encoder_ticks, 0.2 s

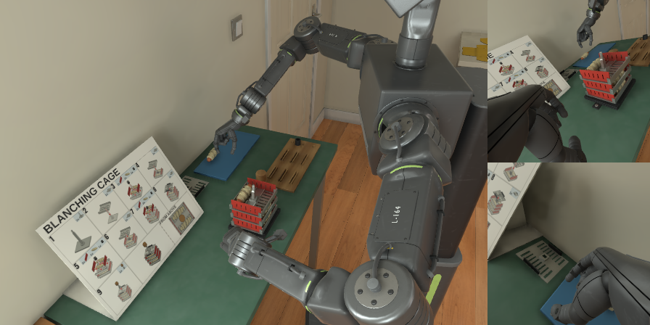R joints 92 57 -125 105 40 -29 92, 535 -228 123, 0 31 -95, 100 -7 -3, 23, tips 13 15 104, 13 64 106, 5 37 62, -8 34 55, -18 33 50. L joints 48 76 -78 116 106 -28 -24, 399 204 133, -15 -33 -93, -70 70 -14, 18, tips 14 -18 90, 14 -61 91, 5 -36 62, -8 -34 56, -18 -33 50. Torso joints 849. Base. Camera 280 813 855, 15 -79 -59, -99 -14 -5
3099,2701,624,3244,2505,1718,3094,23,13,15,104,13,64,106,5,37,62,-8,34,55,-18,33,50,2594,2913,1163,3368,3260,1730,1770,18,14,-18,90,14,-61,91,5,-36,62,-8,-34,56,-18,-33,50,849,0,0,2048

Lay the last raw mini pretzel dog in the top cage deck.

3121,2693,603,3081,2867,1787,2745,24,13,14,104,13,64,106,5,37,62,-8,34,55,-18,33,49,2595,2915,1163,3369,3259,1728,1773,18,14,-17,90,13,-61,91,5,-36,62,-8,-34,56,-18,-33,50,847,0,0,2048
